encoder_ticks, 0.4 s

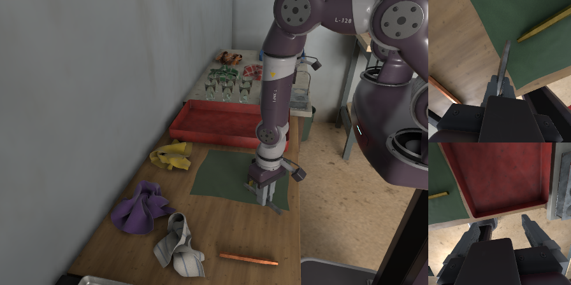R joints 24 4 53 101 0 21 -24, 330 -311 951, 0 0 -100, 0 -100 0, 94. L joints -16 40 37 103 1 -1 -24, 350 107 832, 1 0 -100, -63 -78 0, 14. Torso joints 779. Base. Camera 319 734 1419, 22 -81 -55, -97 -26 -2
2324,2098,2656,3198,2046,2289,1774,94,1869,2500,2472,3221,2062,2041,1772,14,779,0,0,2048

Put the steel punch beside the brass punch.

2324,2109,2618,3225,2048,2289,1772,94,1781,2482,2493,3149,2035,2111,1701,0,773,0,0,2048
